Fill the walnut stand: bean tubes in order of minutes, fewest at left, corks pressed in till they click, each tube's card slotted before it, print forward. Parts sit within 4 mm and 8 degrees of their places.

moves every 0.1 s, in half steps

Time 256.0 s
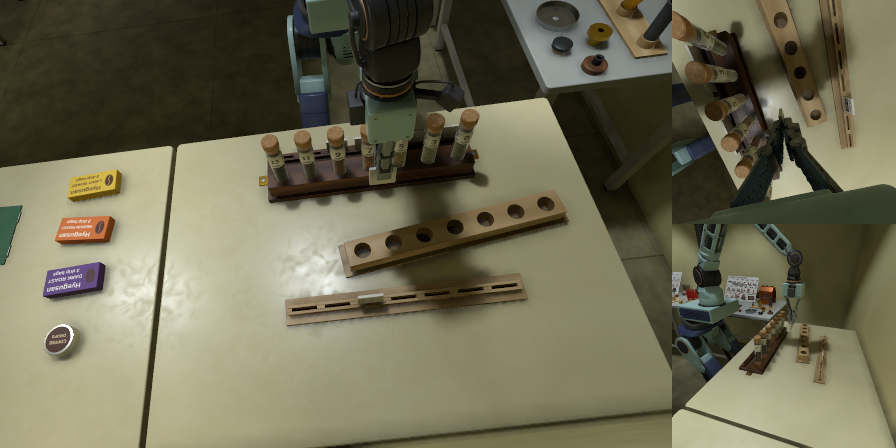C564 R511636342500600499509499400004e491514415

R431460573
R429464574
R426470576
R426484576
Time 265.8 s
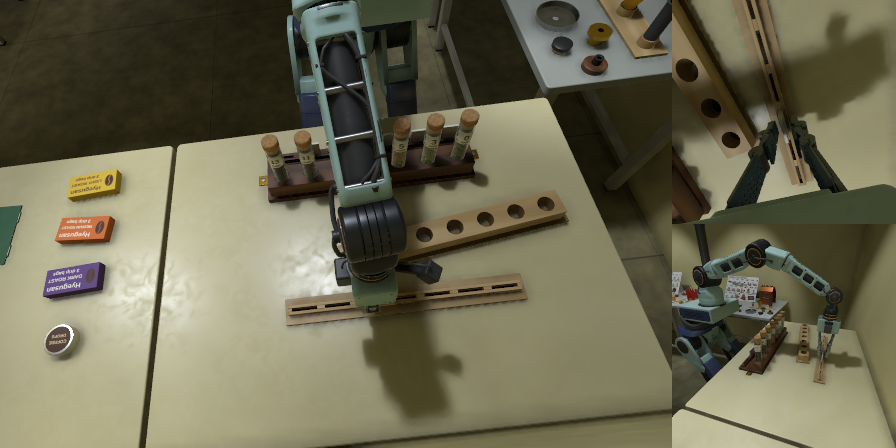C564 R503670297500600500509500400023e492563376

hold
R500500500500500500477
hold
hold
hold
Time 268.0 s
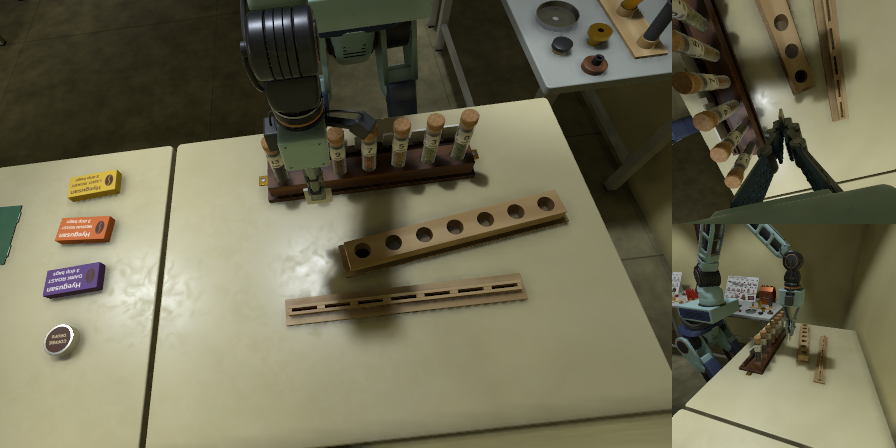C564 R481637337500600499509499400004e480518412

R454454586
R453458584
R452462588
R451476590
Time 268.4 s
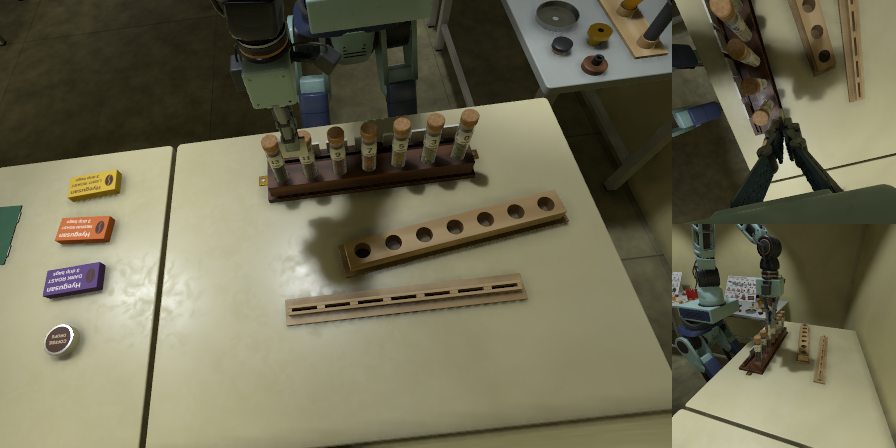C564 R471628356500600499509499400004e481509429

R451494590
R454530580
R463564564
R473588546
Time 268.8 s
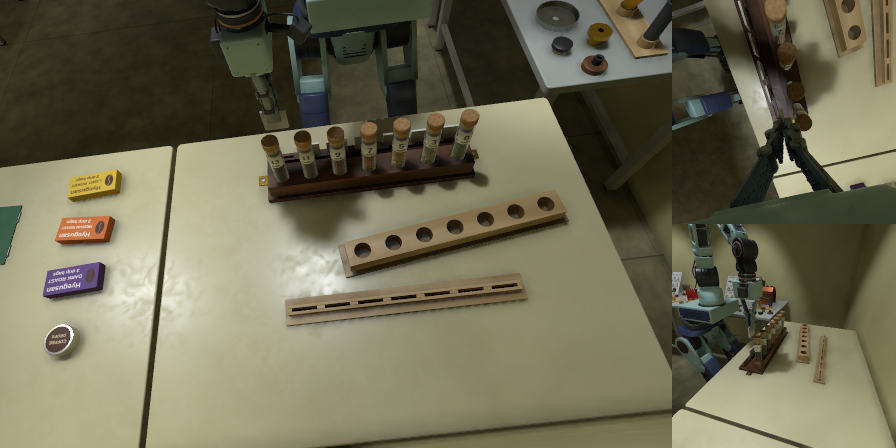C564 R462634374500600500509500400004e482506437

R479596533
R487600523
R491594514
R496574507
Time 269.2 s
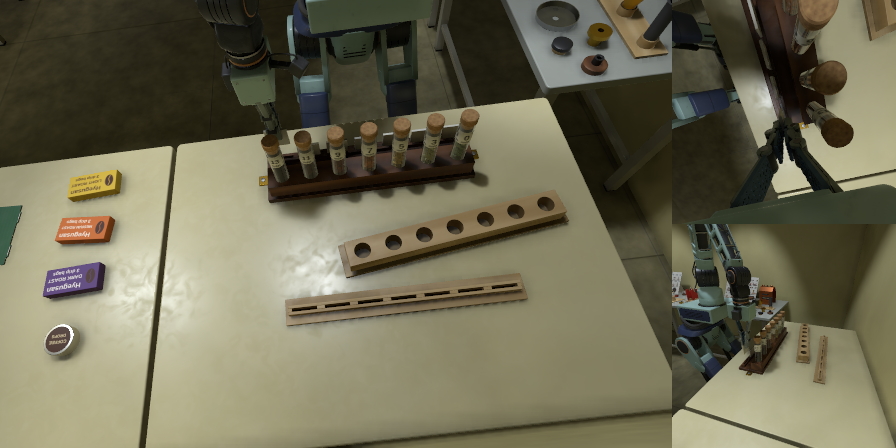C564 R458652379501600500510500400004e472512427

R499554504
R500530500
R500514500
R500504500
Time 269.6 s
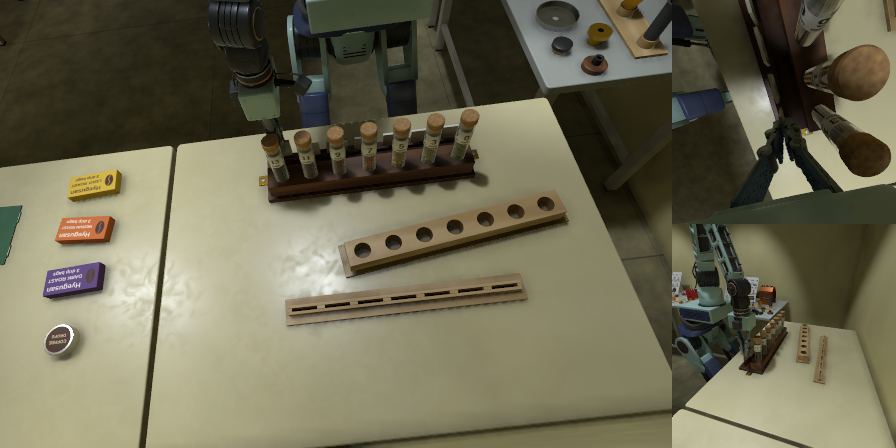C564 R458663380500600500510500400004e469516422

hold
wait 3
R499502497
R499506497
R498508499
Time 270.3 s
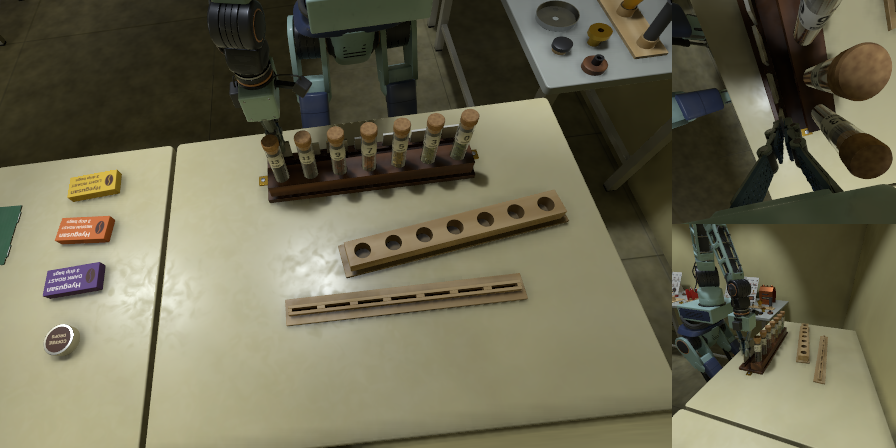C564 R458664379500600500509500400004e469517421

R500508500
R500508500
R500508500
R500506500
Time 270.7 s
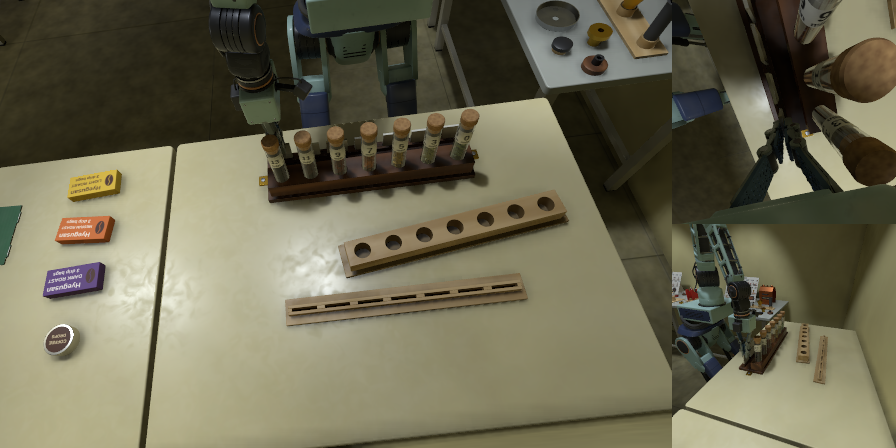C564 R458665379500600500509500400004e469517420

R500508500
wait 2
R500500500
R499492502
R499490502
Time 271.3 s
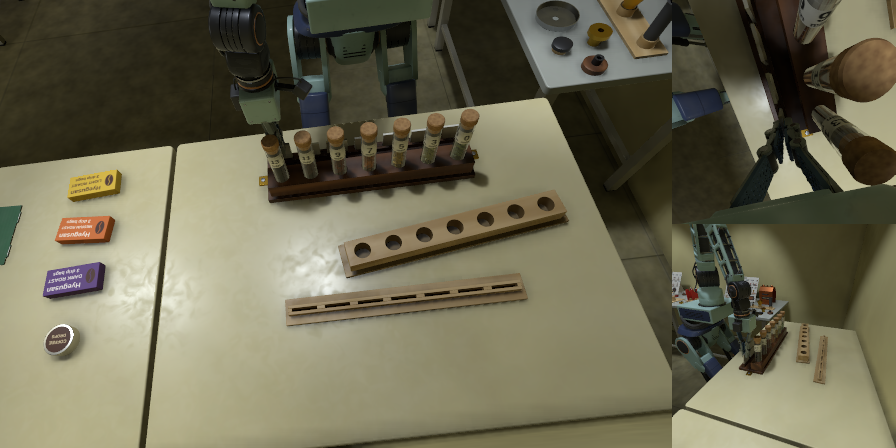C564 R458664379500600500509500400004e469517421

hold
hold
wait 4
R500502500
R502504501
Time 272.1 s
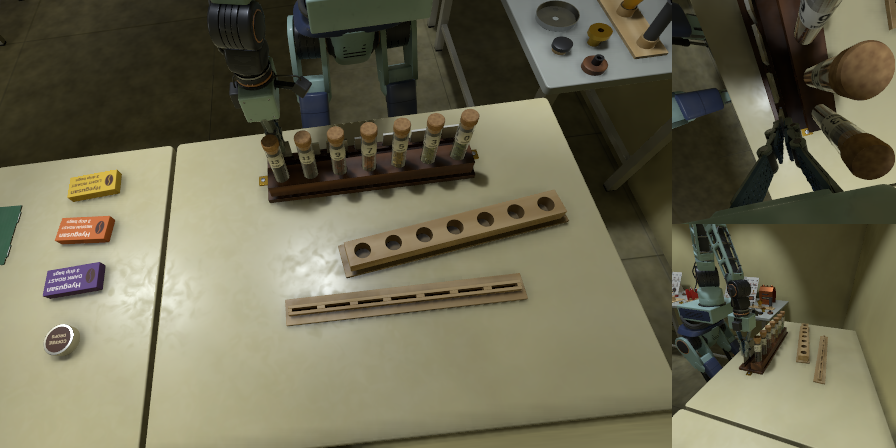C564 R458664380500600500509500400004e469517421

R502506501
R500506500
R498508499
R500508500
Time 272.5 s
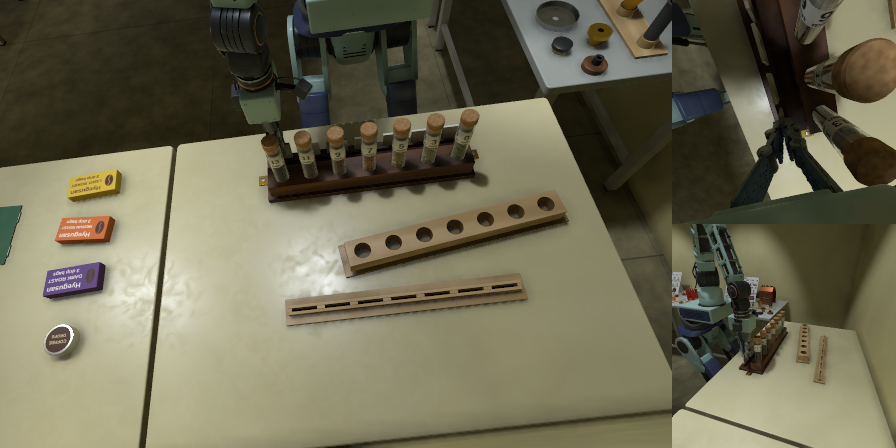C564 R458665380500600500509500400004e468517420

R500506500
R500504500
R500504500
R500502500
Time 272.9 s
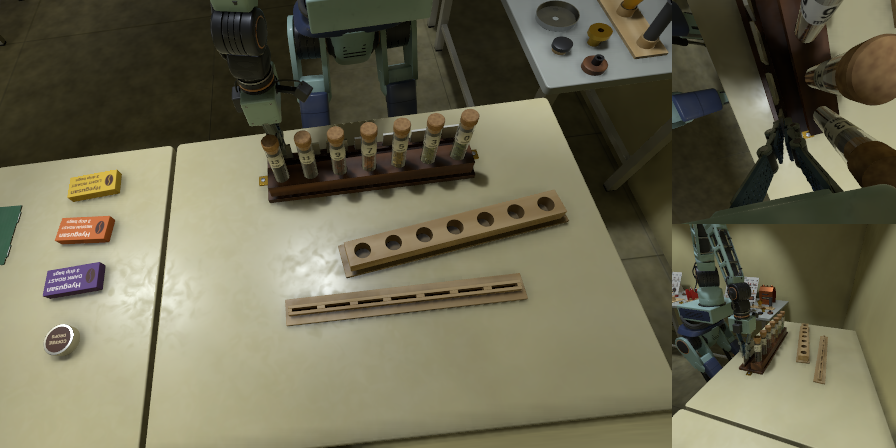C564 R458666380500600500510500400004e468518419

hold
hold
R500504500
R500510500
R500510500
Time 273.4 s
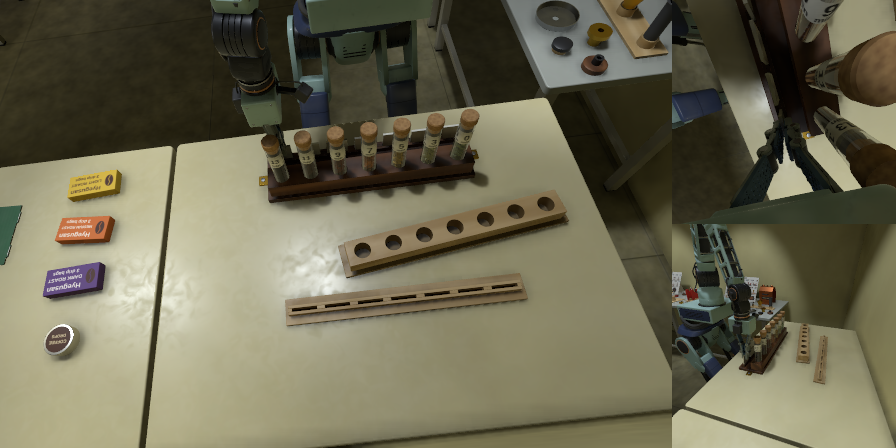C564 R458667380500600500510500400004e468519418

R500506500500498500513
R500502500
hold
hold
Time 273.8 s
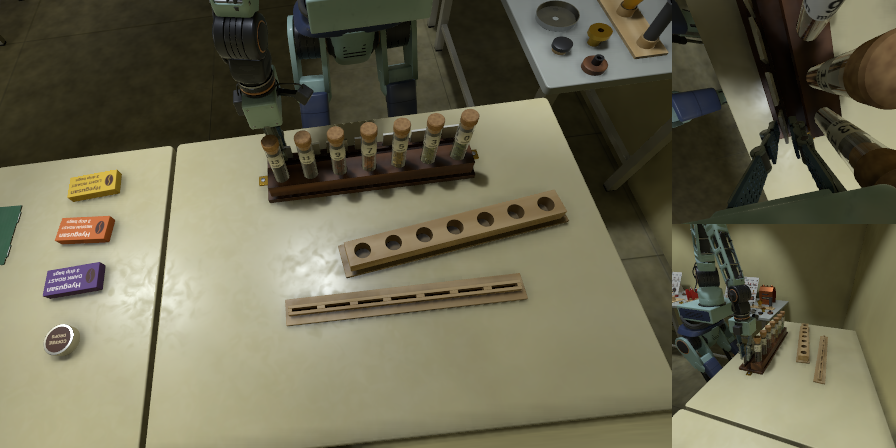C564 R458668380500600500510500401019e467519418

R500500500
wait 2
R500486500
R500466500
R502438501
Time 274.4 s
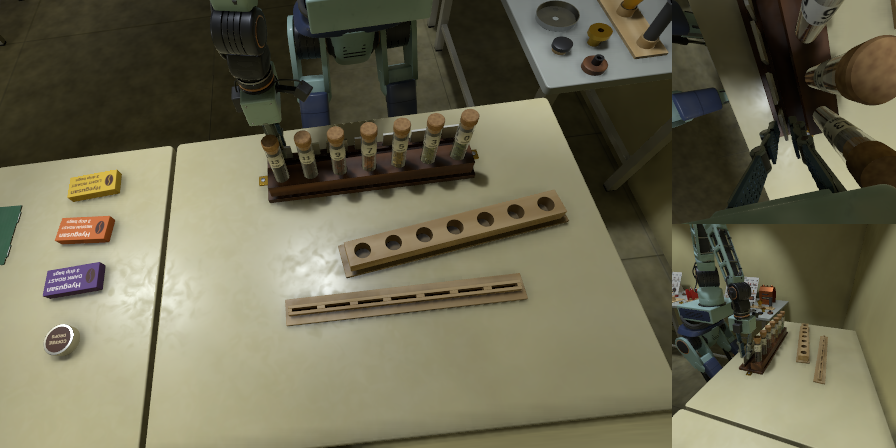C564 R458665379500600500510500401019e469517420

R501416503
R501400504
R500394508500500500540
R499392516501500498540
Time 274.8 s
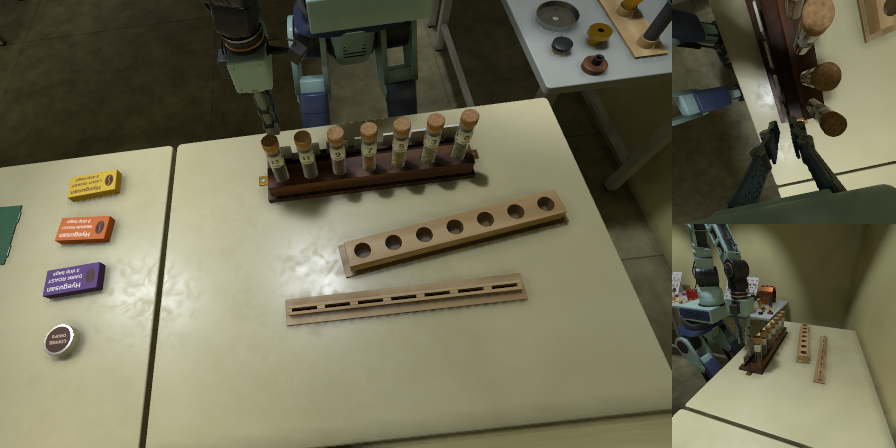C564 R458644380499600499510500401019e478507436

R499396523501500498540
R497410524501500498540
R499430523503500499540
R498452518
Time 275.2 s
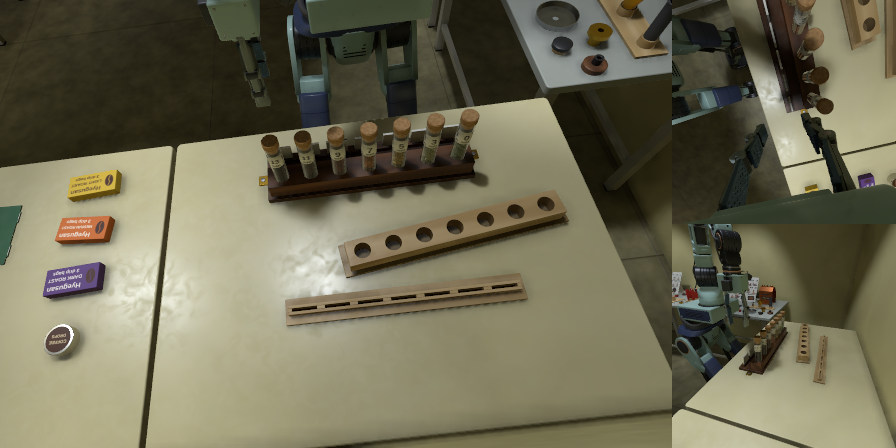C564 R458624386500600500510500401068e490502449

R499472510
R499490504
R497498501500500500500
hold
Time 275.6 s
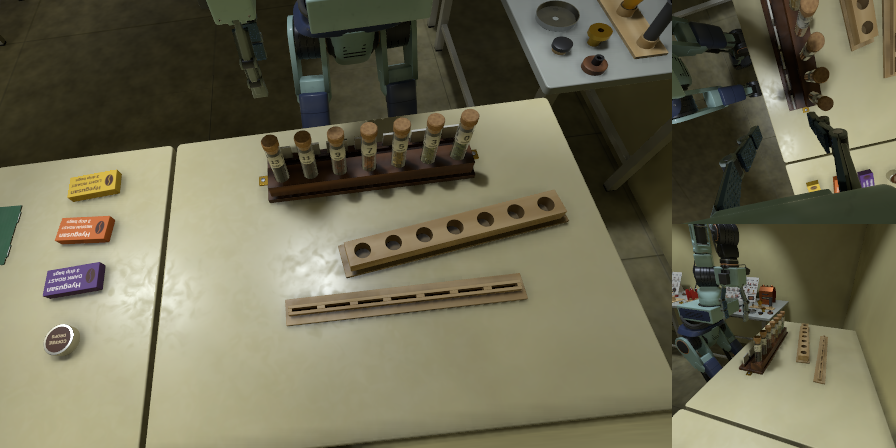C564 R457621387500600500510500401080e493501451

hold
hold
hold
hold
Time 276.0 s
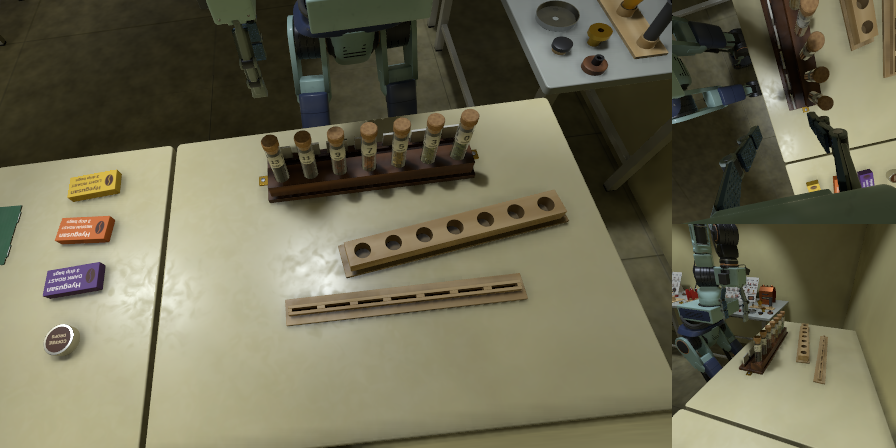C564 R457621387500600500510500401080e493501451

hold
hold
hold
hold
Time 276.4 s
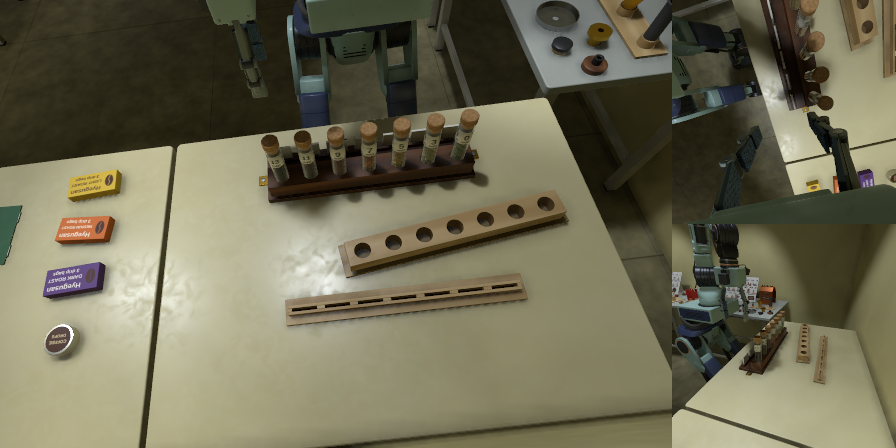C564 R457621387500600500510500401080e493501451

hold
hold
hold
hold
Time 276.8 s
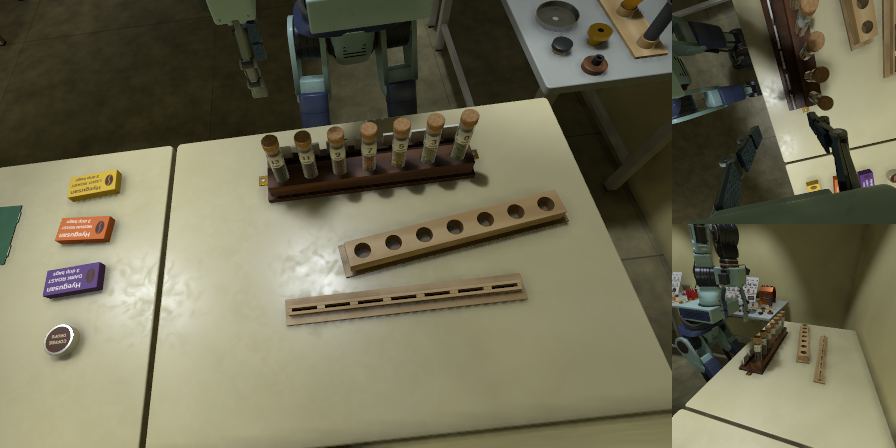C564 R457621387500600500510500401080e493501451

hold
hold
hold
hold
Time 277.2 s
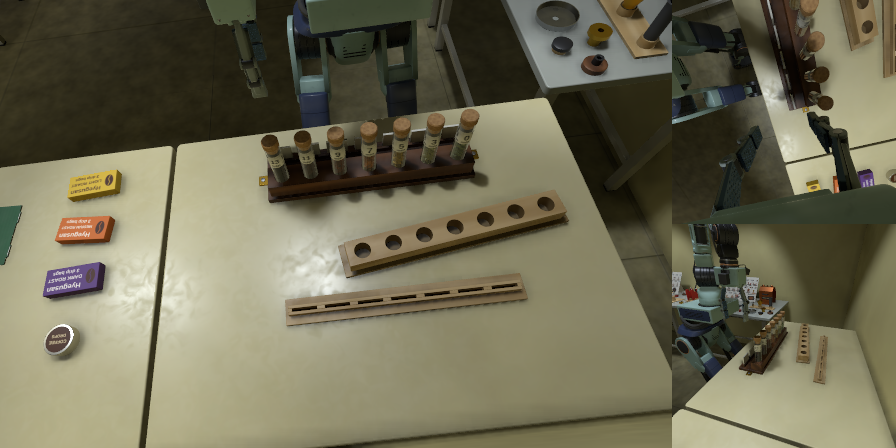C564 R457621387500600500510500401080e493501451

done
